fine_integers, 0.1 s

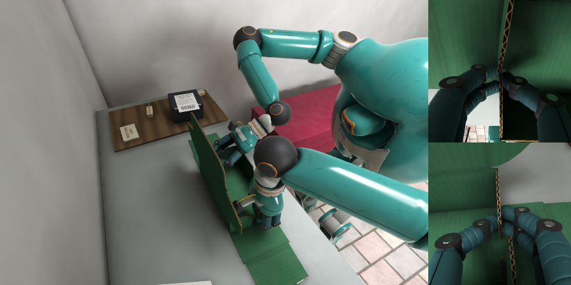R 605 -103 36, 81 -6 -58, -6 -100 2, 0, tips 0 -7 145, 12 6 146, -12 7 147. L 567 107 30, -6 -1 -100, 0 -100 1, 0, tips 0 8 145, 12 -6 147, -12 -5 145. Base. Camera 768 291 530, -27 -66 -70, -92 38 0
60482,-10278,3616,27494,-673,14150,0,0,-707,14458,1151,630,14599,-1152,651,14692,56690,10745,2984,31310,-56,-980,0,0,808,14460,1152,-608,14744,-1151,-455,14475,0,0,0

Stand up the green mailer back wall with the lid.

60174,-10233,2483,27039,-591,15005,0,0,1997,12757,1152,-1923,13216,-1151,-1744,13297,56876,10950,2229,31373,32,-901,0,0,-1940,12726,1152,2093,13044,-1152,1825,13291,4,15,1
